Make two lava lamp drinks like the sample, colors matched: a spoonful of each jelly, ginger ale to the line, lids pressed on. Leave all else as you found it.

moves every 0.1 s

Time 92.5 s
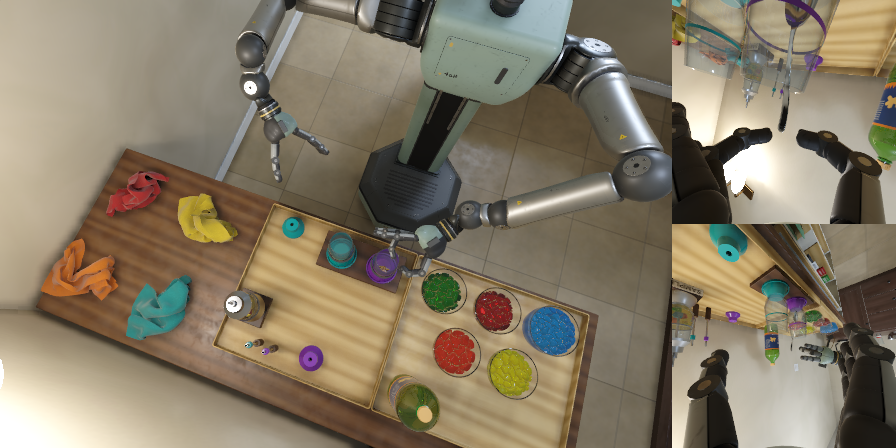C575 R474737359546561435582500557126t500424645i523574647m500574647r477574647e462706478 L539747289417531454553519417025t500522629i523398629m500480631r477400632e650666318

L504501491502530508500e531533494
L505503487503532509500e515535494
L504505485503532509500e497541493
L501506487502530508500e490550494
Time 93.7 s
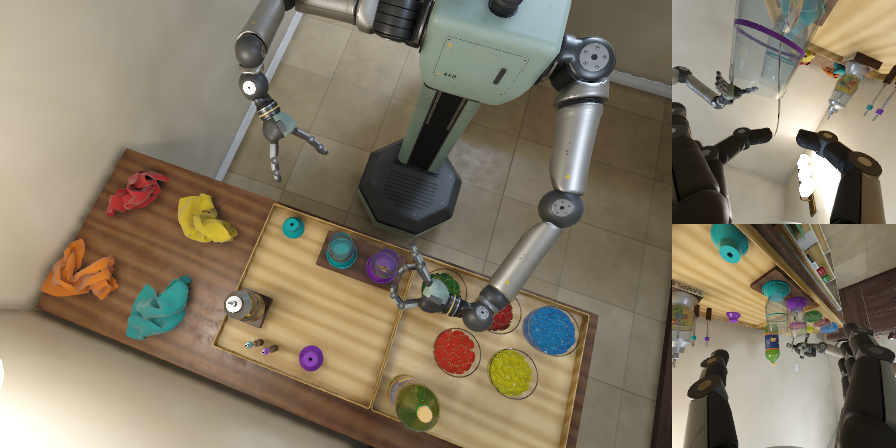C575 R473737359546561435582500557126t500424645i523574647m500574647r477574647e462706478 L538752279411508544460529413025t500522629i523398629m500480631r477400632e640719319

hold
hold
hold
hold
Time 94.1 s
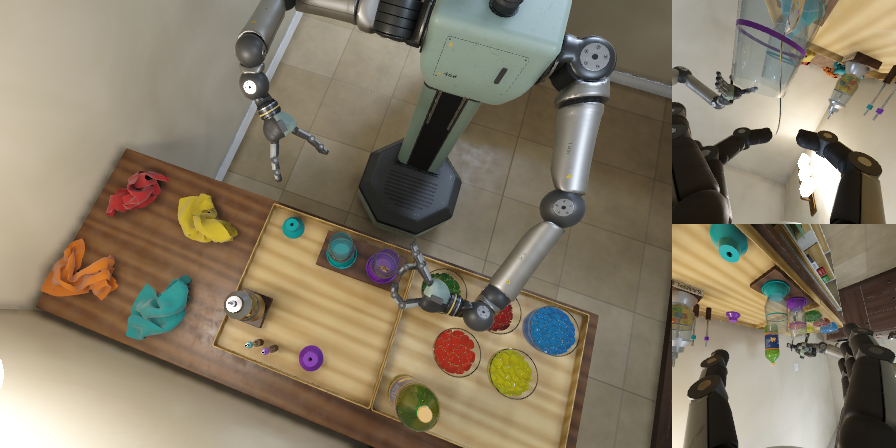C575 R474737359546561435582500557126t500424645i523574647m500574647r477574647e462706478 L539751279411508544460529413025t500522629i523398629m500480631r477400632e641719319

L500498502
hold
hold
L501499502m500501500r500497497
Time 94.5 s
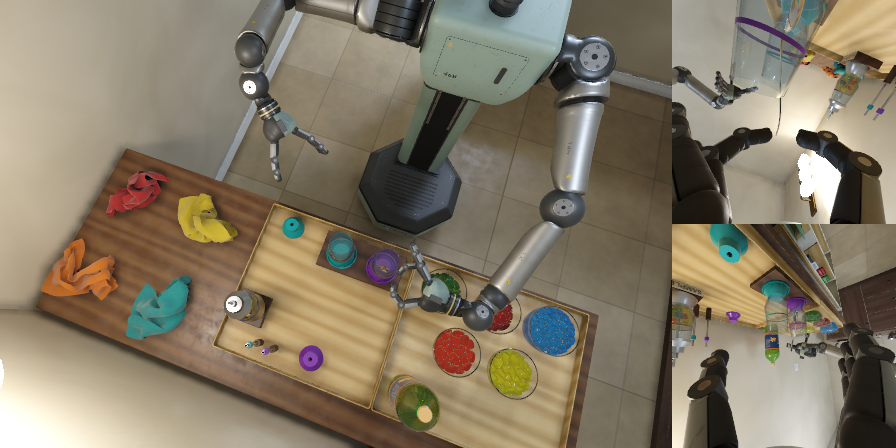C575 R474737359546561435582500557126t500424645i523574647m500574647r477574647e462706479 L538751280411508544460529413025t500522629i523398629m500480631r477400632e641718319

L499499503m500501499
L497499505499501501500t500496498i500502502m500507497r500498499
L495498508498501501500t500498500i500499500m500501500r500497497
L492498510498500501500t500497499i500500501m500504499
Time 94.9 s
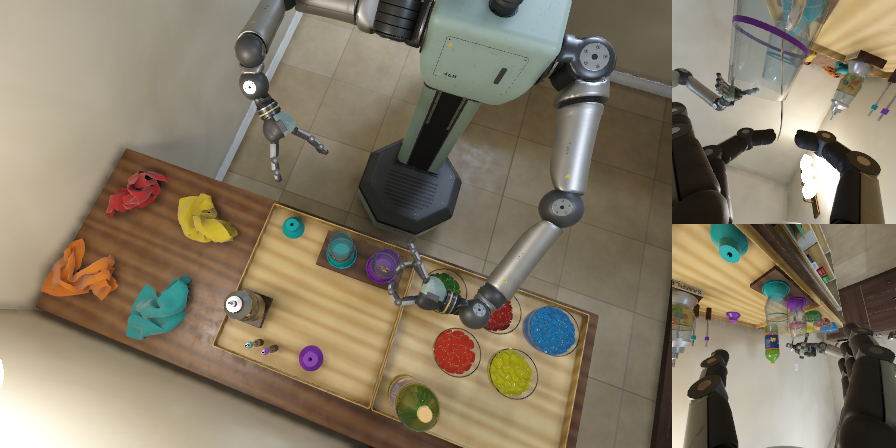C575 R474737359546561435582500557126t500424645i523574647m500574647r477574647e462706479 L536751282411508545459527413019t500520629i523397629m500484630r477399631e640718319

L491498510498500501500t500499500i500500499m500498501
L491500510
L491499508i500499499
L491499506
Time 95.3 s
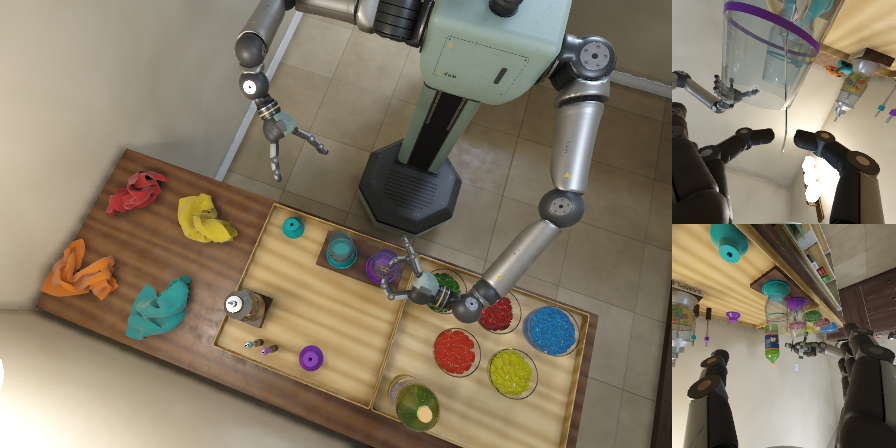C575 R474737359546561435582500557126t500424645i523574647m500574647r477574647e462706479 L531751285411508545459526413019t500519629i523398629m500482630r477398629e639717319

L494499504
L497500503
L500499503
hold
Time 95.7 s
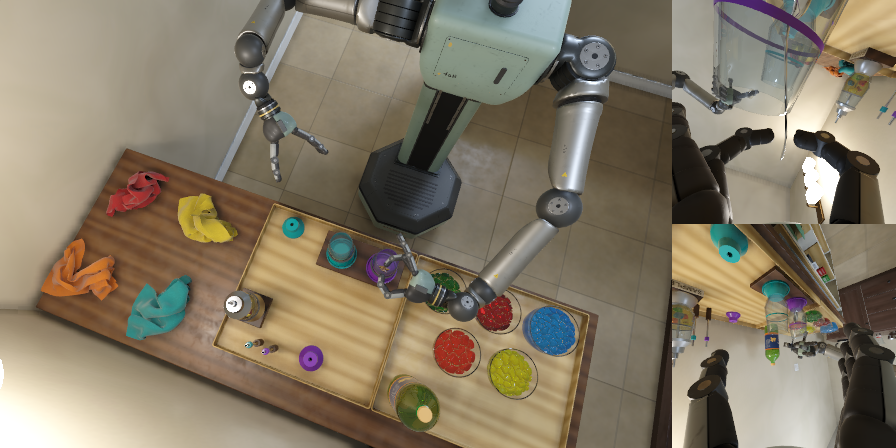C575 R474737359546561435582500557126t500424645i523574647m500574647r477574647e462706478 L530752286411508545459526413020t500519629i523397629m500482630r477398629e638717319

hold
Lt500498500m500501500
L501499501t500495500m500505500
hold
Lm500505500
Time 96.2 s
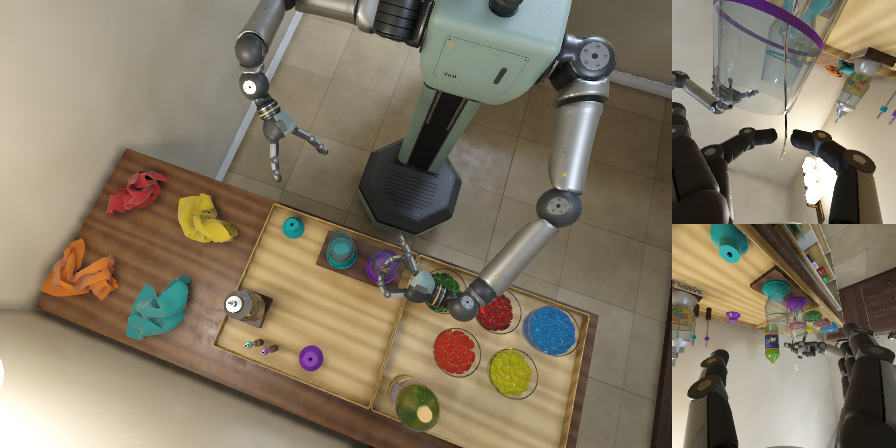C575 R474737359546561435582500557126t500424645i523574647m500574647r477574647e462706478 L530752286411508545459526413012t500515629i523397629m500486630r477398629e638717319

Lt500497500m500505500
Lt500497500m500505500
Lt500497500m500505500
Lt500496500m500505500
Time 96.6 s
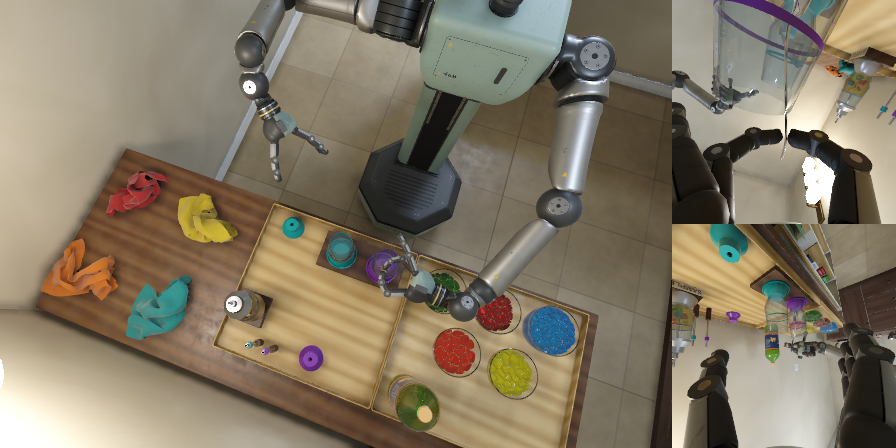C575 R474737359546561435582500557126t500424645i523574647m500574647r477574647e462706478 L530752286411508545459526413004t500513629i523397629m500492630r477398629e638717319

Lt500496500m500505500
Lt500496500
Lt500497497i500501501m500506496r500501501
Lt500489491i500505504m500519485r500504504
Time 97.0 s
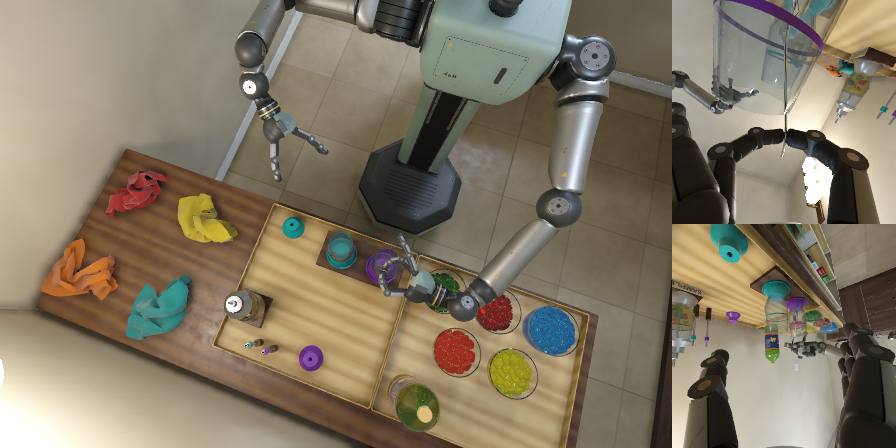C575 R474737359546561435582500557126t500424645i523574647m500574647r477574647e462706478 L530752286411508545459526413000t500510629i523398629m500494630r477398629e638717319

Lt500482485i500506505m500528473r500506505
Lt500480484i500506505m500530471r500506505
Li500506505r500506505
Lt500481486i500506505m500530473r500506505
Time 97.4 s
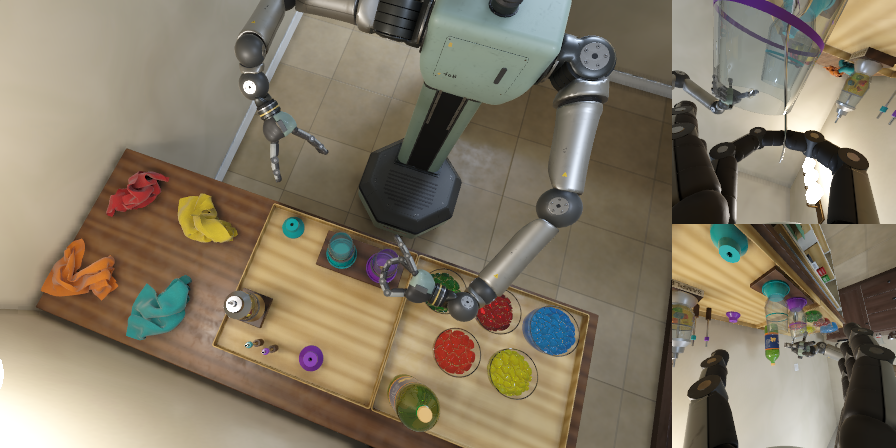C575 R474737359546561435582500557126t500424645i523574647m500574647r477574647e462706478 L530752286411508545459526413000t500508627i523405635m500496628r477404635e638717319

Li500507505r500507505
Li500507504
Li500507504
Li500507504r500504502
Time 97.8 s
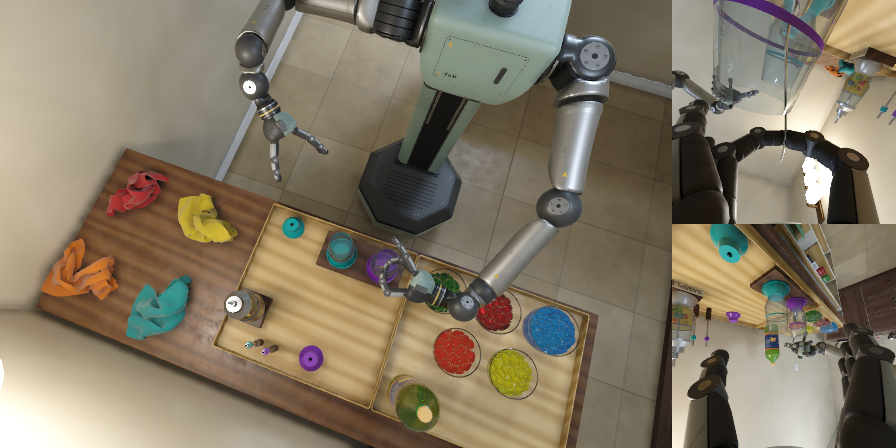C575 R474737359546561435582500557126t500424645i523574647m500574647r477574647e462706478 L530752286411508545459526413000t500508627i523413641m500496628r477411640e638717319

Li500507504r500505503
L502499501
L503499501i500505502r500505503
hold
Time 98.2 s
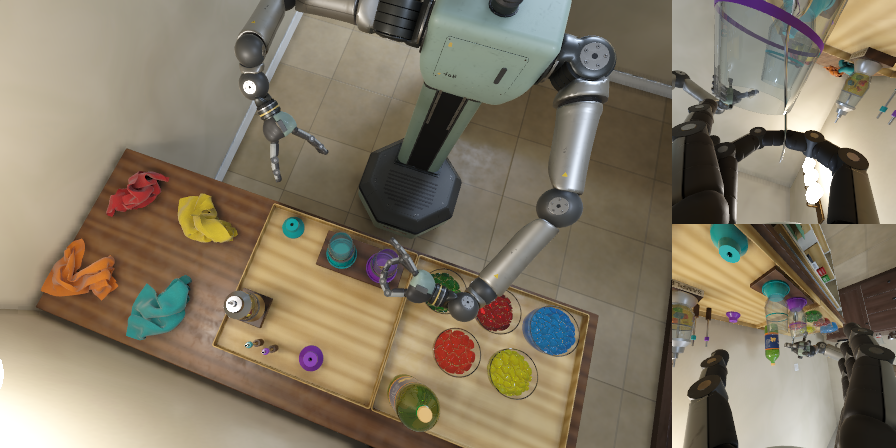C575 R474737359546561435582500557126t500424645i523574647m500574647r477574647e462706478 L530752286411508545459526413000t500508627i523420644m500496628r477416643e638717319

hold
Li500502501r500501500
hold
L502497502
L502493503r500502501
L503485504
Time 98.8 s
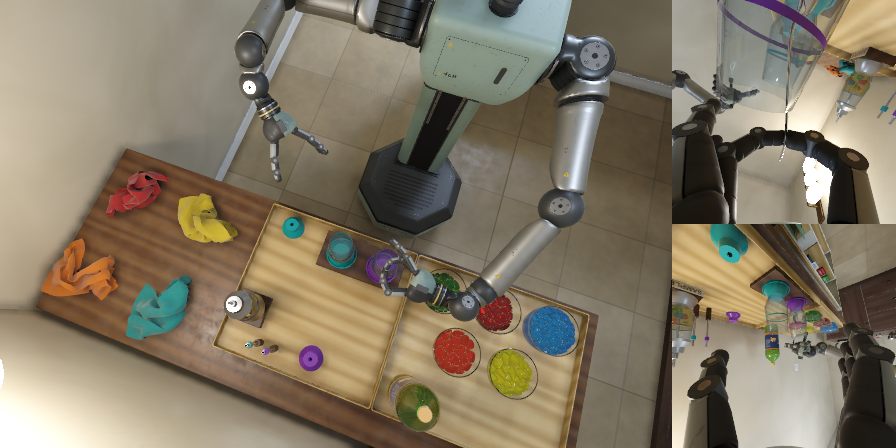C575 R474737359546561435582500557126t500424645i523574647m500574647r477574647e462706478 L530751286411508545459526413000t500508627i523423645m500496628r477419644e639715318

L503475505
L503463505
L503454504
L502448503
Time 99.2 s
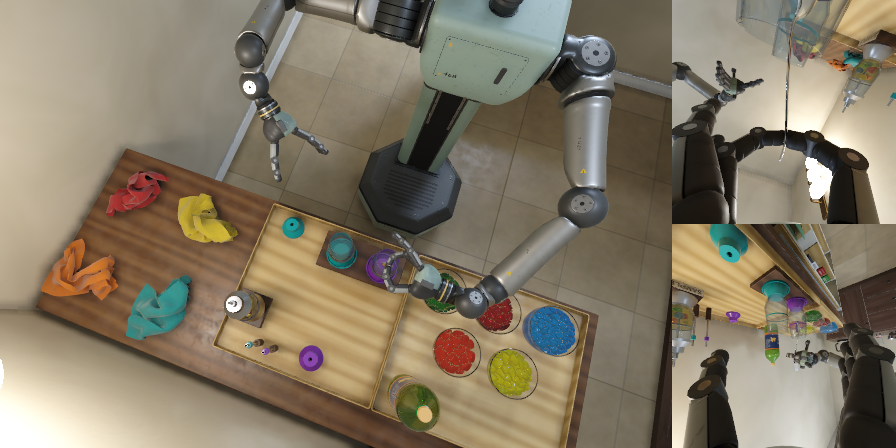C575 R474737359546561435582500557126t500424645i523574647m500574647r477574647e462706479 L531736288411508544459526413000t500508627i523423645m500496628r477420645e645703315

L502447502
L502454501
L502465502e502481500
L502479502e498489500
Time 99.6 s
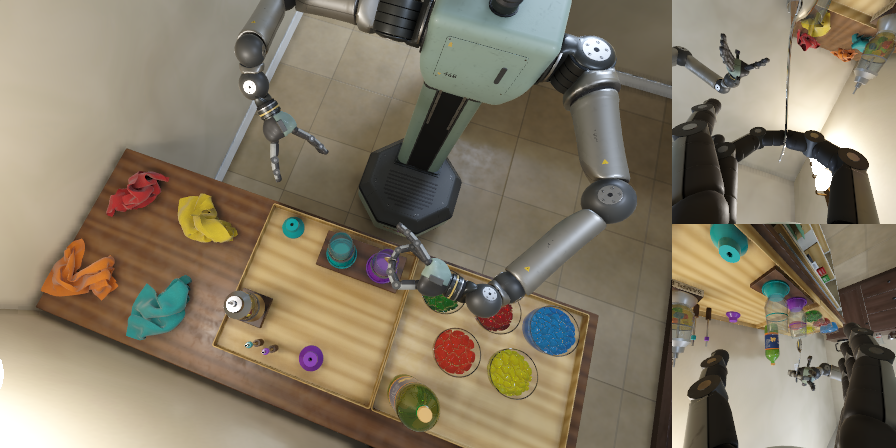C575 R474737359546561435582500557126t500424645i523574647m500574647r477574647e462706479 L531717288411508545459526413000t500508627i523423645m500496628r477420645e649690314

L501491501
hold
hold
hold
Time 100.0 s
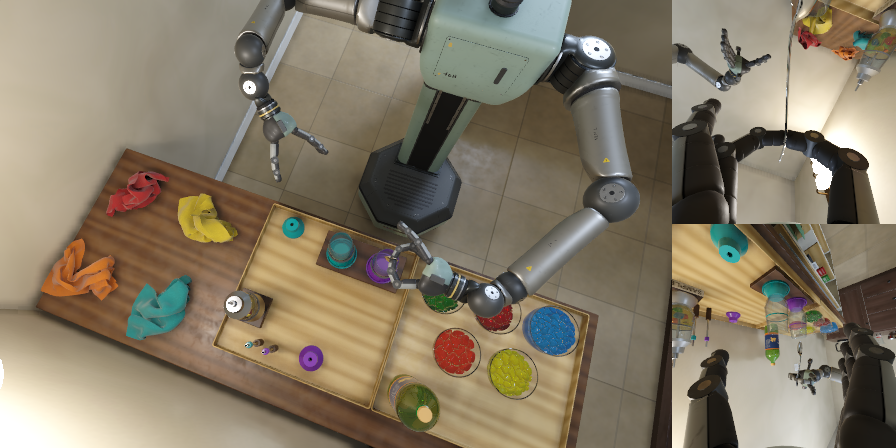C575 R474737359546561435582500557126t500424645i523574647m500574647r477574647e462706478 L531715288411508545459526413000t500508627i523423645m500496628r477420645e649689314

L513499499504497502500
L526500495509492505500
L544501491515487508500
L556501488520483510500
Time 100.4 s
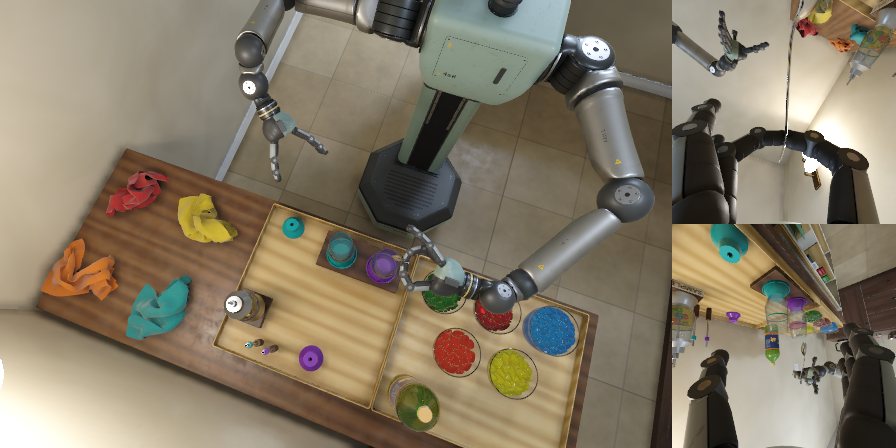C575 R473737359546561435582500557126t500424645i523574647m500574647r477574647e462706479 L540715285406497535467535412000t500508627i523423645m500496628r477420645e661691315

L561501487522481510500e559515516
L561500487522481511500e556516519
L559500487522481511500e551517523
L558501487523481511500e547514525
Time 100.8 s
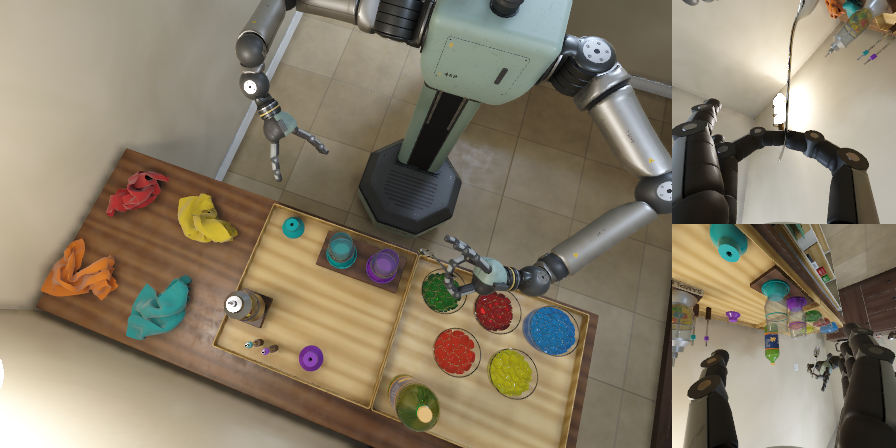C575 R474737359546561435582500557126t500424645i523574647m500574647r477574647e462706478 L566716277403477502484560422000t500508627i523423645m500496628r477420645e688697323

L558504488523481511500e541512526
L556509488522481511500e536513526
L552518488522481511500e526515522
L549529489522481512500e519516518
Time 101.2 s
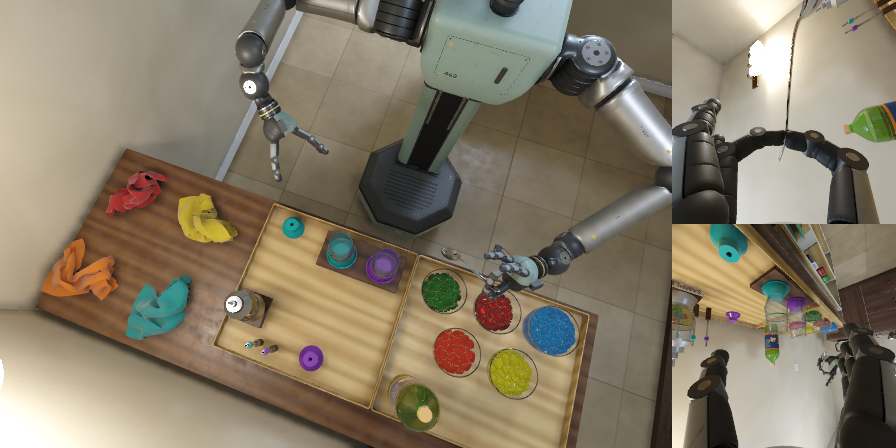C575 R474737359546561435582500557126t500424645i523574647m500574647r477574647e462706478 L590720270412468465493582443000t500508627i523423645m500496628r477420645e704702334

L546536490523481512500
L545538490523480511500
L544538490523480511500
L544538491522481511500
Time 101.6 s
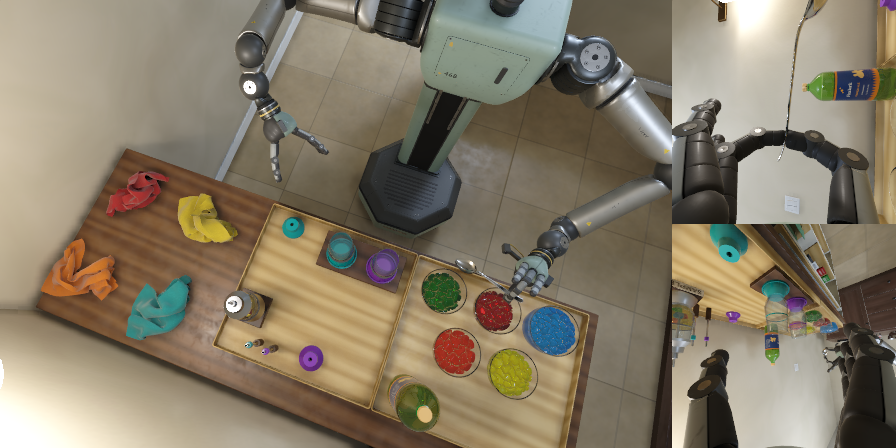C575 R474737359546561435582500557126t500424645i523574647m500574647r477574647e462705478 L610736264432474432491596473000t500508627i523423645m500496628r477420645e710709340

L545538490523480511500e505506507
L545538489523480511500
L544537488523480511500
L543537489523481509500
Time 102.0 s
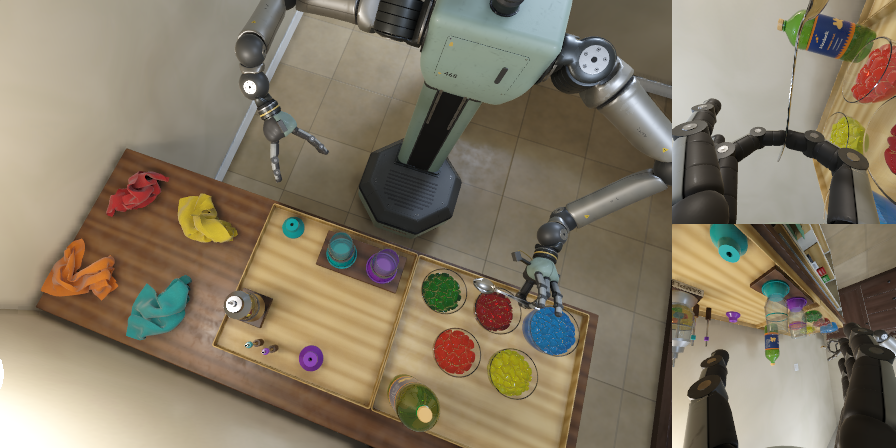C575 R474737359546561435582500557126t500424645i523574647m500574647r477574647e462705478 L627752259454490411481598499000t500508627i523423645m500496628r477420645e713711344

L537531492524483504500
L531526494525487498500
L522516497523492492500
L513510500521497488500
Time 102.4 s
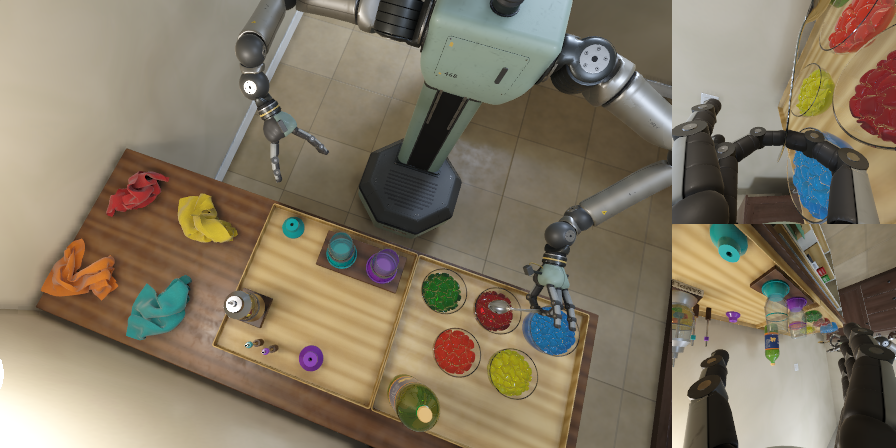C575 R474737359546561435582500557126t500424645i523574647m500574647r477574647e462705478 L643766254477526406478592532000t500508627i523423645m500496628r477421645e719705349

L508507501520499487500
L507506501518500489500
L506505501514500491500
L505503501509500494500
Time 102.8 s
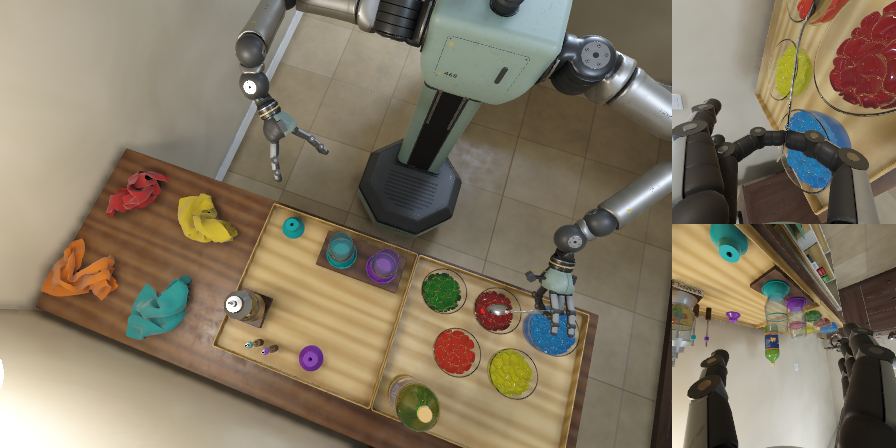C575 R474737359546561435582500557126t500424645i523574647m500574647r477574647e462705478 L646769254484551416493585553000t500508627i523423645m500496628r477421645e721699351

L502501501
hold
hold
hold
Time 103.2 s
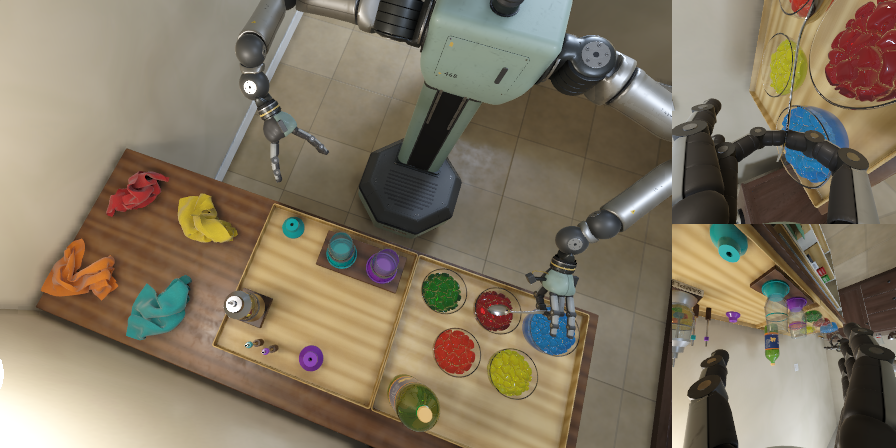C575 R474737359546561435582500557126t500424645i523574647m500574647r477574647e462705478 L647770254486554417495583556000t500508627i523423645m500496628r477421645e721699350

hold
hold
L499500500
hold
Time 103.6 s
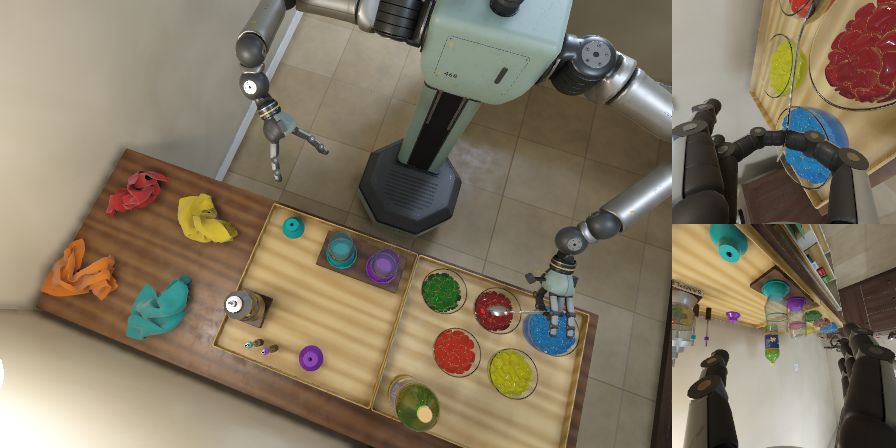C575 R474737359546561435582500557126t500424645i523574647m500574647r477574647e462705478 L646770254486554417495583556000t500508627i523423645m500496628r477421645e721699350

hold
hold
L502496501497501496500e499497498
L504492500494502489500
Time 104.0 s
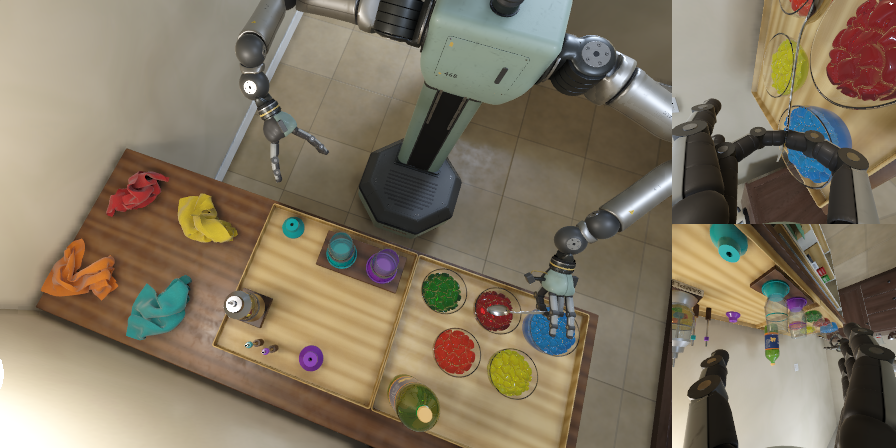C575 R474737359546561435582500557126t500424645i523574647m500574647r477574647e462705478 L647769254487553416499585553000t500508627i523423645m500496628r477421645e720698350

L506487499490504481500
L506485499487506475500
L504484500485507472500
L501485502485507472500
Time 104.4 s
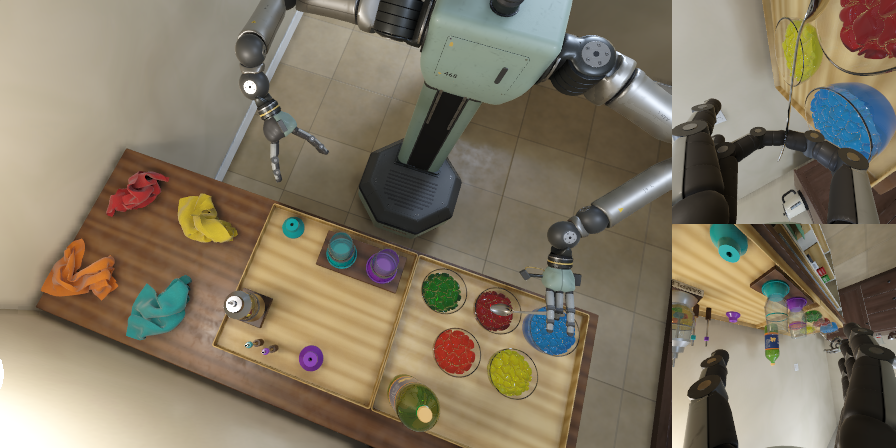C575 R474737359546561435582500557126t500424645i523574647m500574647r477574647e462705478 L648762253496537407535587534000t500508627i523423645m500496628r477420645e720699349

L500488504485506472500
L498493505486506473500
L497503505489504479500
L496513504493502485500e481521484
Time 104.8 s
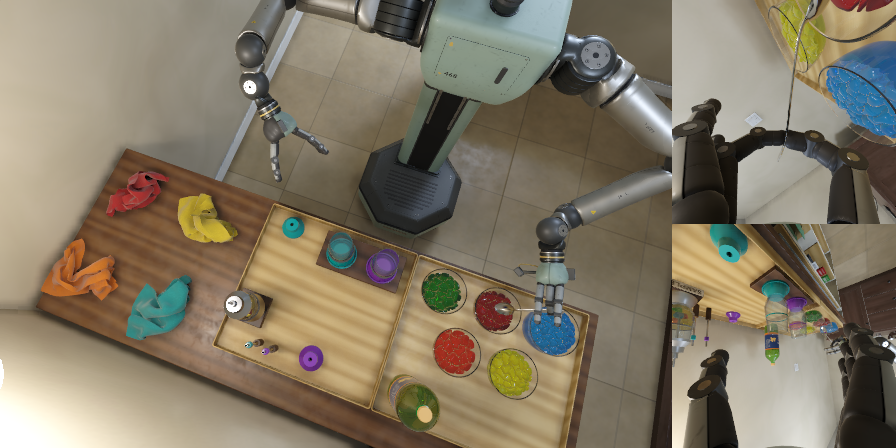C575 R474737359546561435582500557126t500424645i523574647m500574647r477574647e462705478 L647762255499521402565574515000t500508627i523423645m500496628r477420645e714704343

L497520503496501489500e483524488
L497523502498500493500
L496520500499500499500
L496517499500500505500
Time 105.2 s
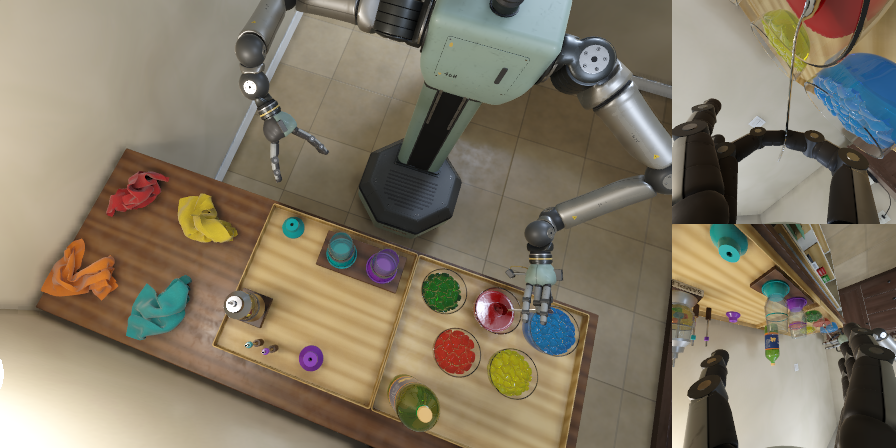C575 R474737359546561435582500557126t500424645i523574647m500574647r477574647e462706478 L646771255500519402570570513000t500508627i523423645m500496628r477420645e707713339

L496514498501500509500
L496511497501500511500
L495509497502500511500
L495508498502500510500
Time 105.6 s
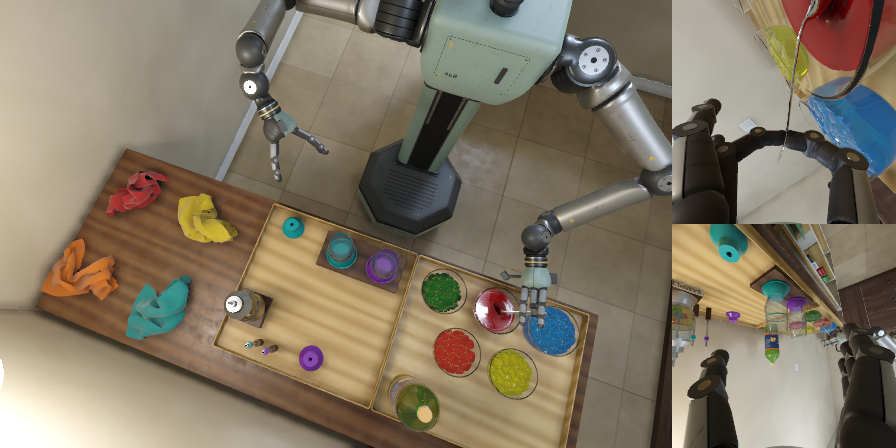C575 R474737359546561435582500557126t500424645i523574647m500574647r477574647e462706478 L644776253497521402560579515000t500508627i523423645m500496628r477420645e706715338

L495507498501500509500
L495507498501500508500
L495506498501500508500
L496505499501500508500
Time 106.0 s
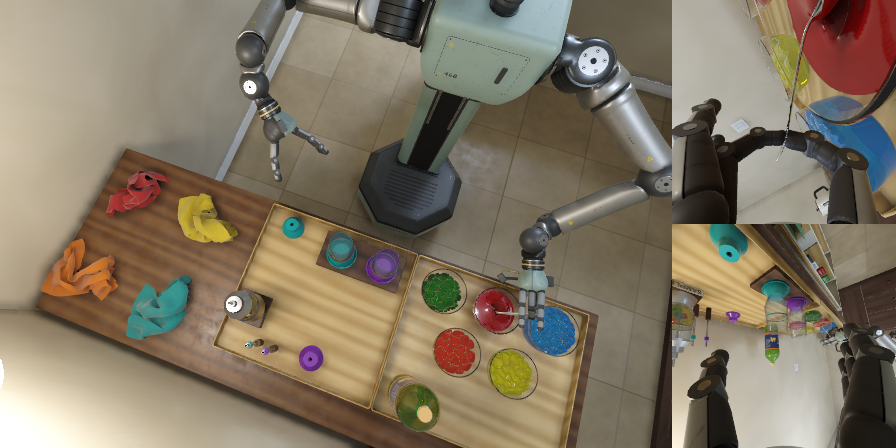C575 R474737359546561435582500557126t500424645i523574647m500574647r477574647e462706478 L642779252495522403548586517000t500508627i523423645m500496628r477420645e705716338

L497505500502501509500
L498504500502501509500
L499502500501500509500t500482487m500530471r500501500
L500500500501500510500e502497501
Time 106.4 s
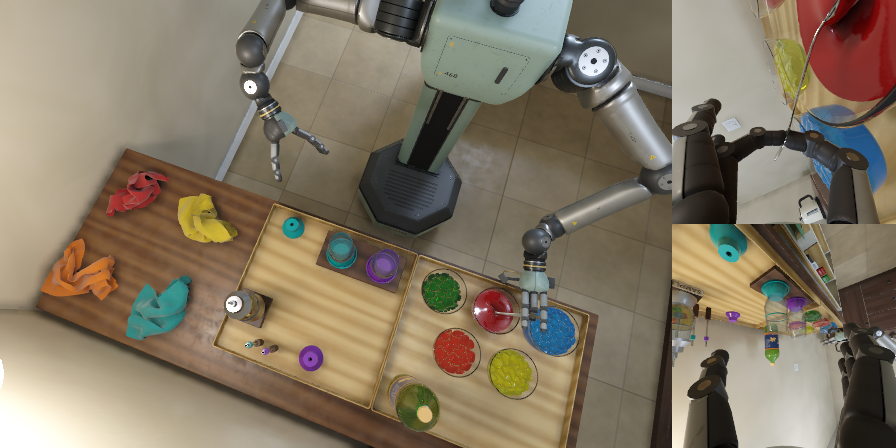C575 R474737359546561435582500557126t500424645i523574647m500574647r477574647e462706478 L642780251491524403536591519000t500508627i523423645m500496628r477421645e707716340

L502500500501500510500
L504499501501500511500
L507498501501500512500
L508496501501500512500
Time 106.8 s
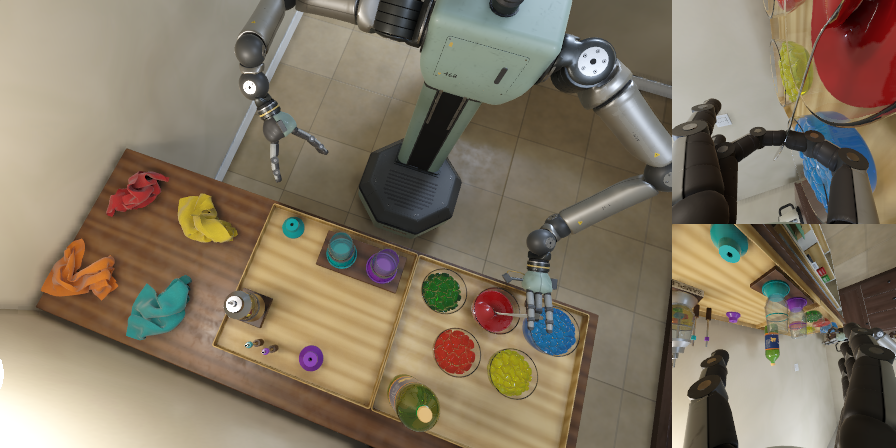C575 R474737359546561435582500557126t500424645i523574647m500574647r477574647e462705478 L643780251487524404521595521000t500508627i523423645m500496628r477422645e709715341

L510495500500500514500
L512494500499501517500
L514492500497502519500
L515489499494502520500
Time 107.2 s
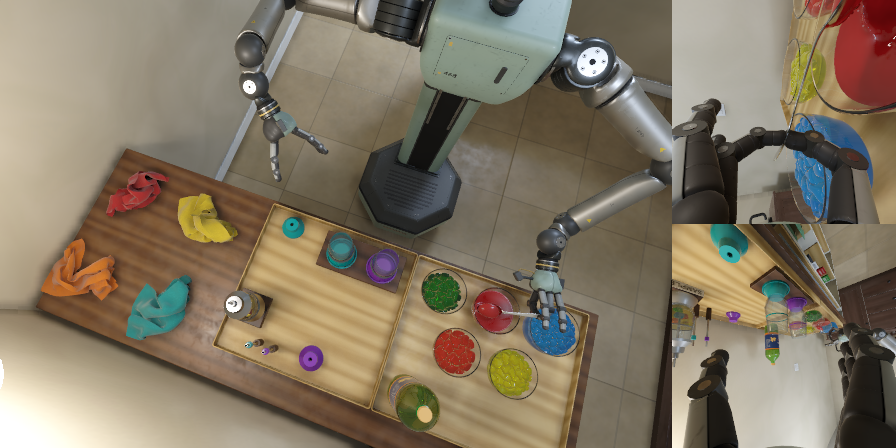C575 R474737359546561435582500557126t500424645i523574647m500574647r477574647e462705478 L647777251480518404496598519000t500508627i523423645m500496628r477422645e713714345

L513486500491501521500
L511483501490501521500
L507485502491501517500
L504489501494500512500e495505496
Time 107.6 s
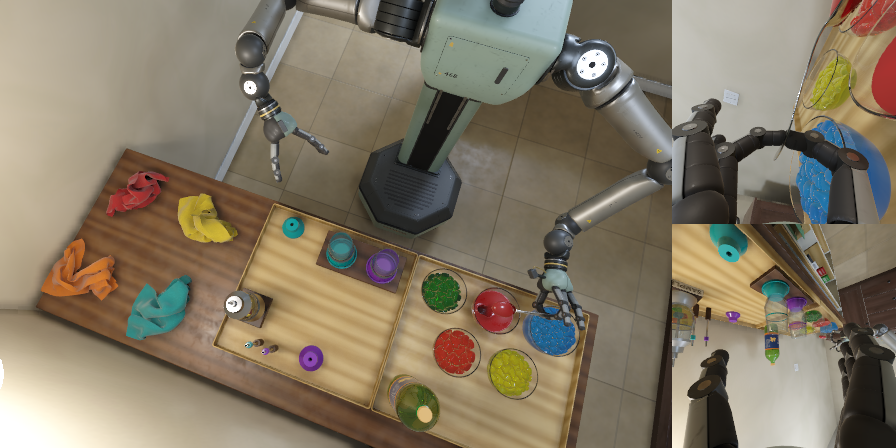C575 R474737359546561435582500557126t500424645i523574647m500574647r477574647e462705478 L651771251476501403470595508000t500508627i523423645m500496628r477422645e714717347

L502494501497500506500
hold
L501499501
hold
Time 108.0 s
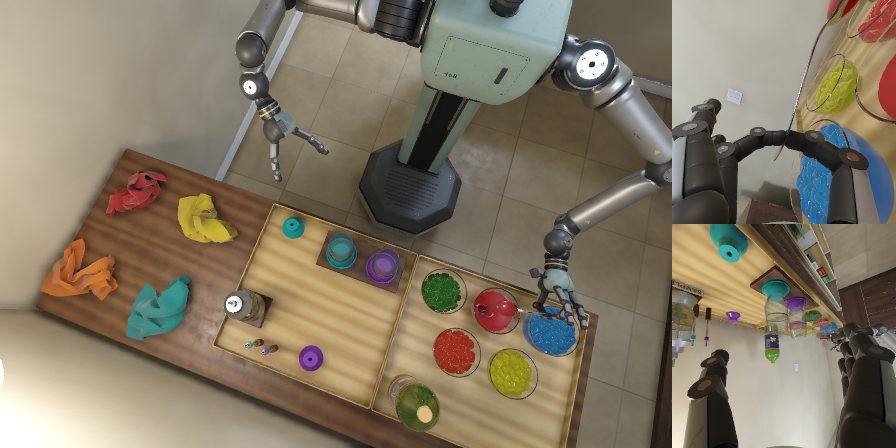C575 R474737359546561435582500557126t500424645i523574647m500574647r477574647e462706478 L651770251476498403467594507000t500508627i523423645m500496628r477422645e713717346

hold
hold
L498499501
L489496503500502501500
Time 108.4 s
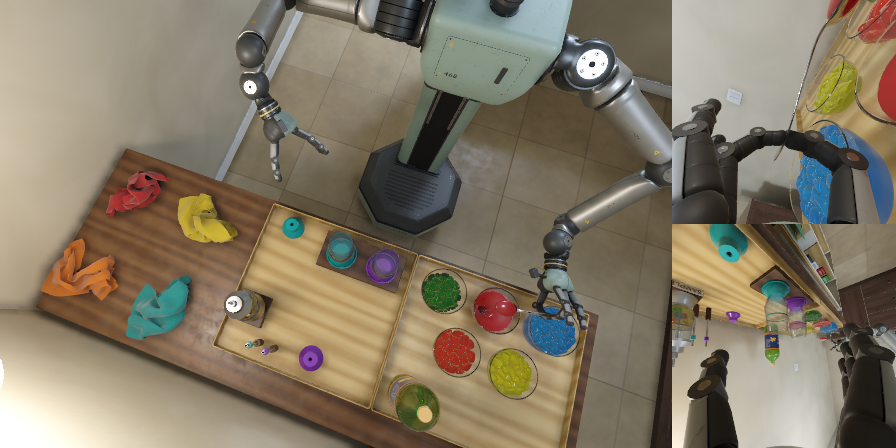C575 R474737359546561435582500557126t500424645i523574647m500574647r477574647e462706478 L650769251475498403467594507000t500508627i523423645m500496628r477422645e713717346

L477493505500505501500
L460489507501508500500
L444486509501510500500
L438484511501512501500e487499486
